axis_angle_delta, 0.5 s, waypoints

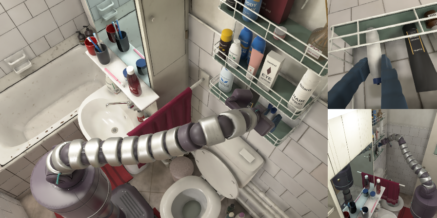R 784 -440 253, 75 -1 -66, 3 100 2, 29. Camera 154 -652 1269, 28 43 -86, 76 -64 -7

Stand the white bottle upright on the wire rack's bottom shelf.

position: -0.5 0.1 -0.5; rotation: 0.56 0.74 -0.38 0.9; gripper: 0.0
